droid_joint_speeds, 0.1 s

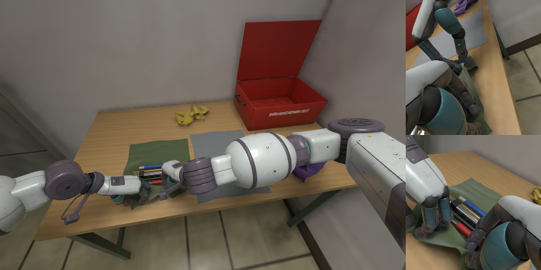R joints 90 41 -96 132 25 -68 89, 512 49 846, -5 23 -97, 96 29 2, 0, tips 22 53 151, 31 70 154, 7 66 153. L joints 87 69 -89 126 81 -41 -24, 499 182 819, 0 1 -100, -26 97 1, 14, tips 22 -43 152, 29 -75 153, 6 -80 154. Torso joints 460. Base. Head -12 45. Camera 205 -17 1420, 69 -15 -71, -21 -98 0

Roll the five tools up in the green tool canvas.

[0.00, 0.00, 0.00, 0.00, 0.00, 0.00, 0.00, 1.00, 0.000, 0.000, 0.000, 0.000, 0.000, 0.000, 0.000, 0.000, 0.000, 0.00, -0.02, 0.00, 0.00, -0.01, -0.01, 0.02, 0.83, -0.002, 0.020, 0.005, -0.001, -0.012, 0.000, 0.000, -0.010, 0.000, 0.000, 0.000, 0.000, 0.00, 0.00, 0.00]
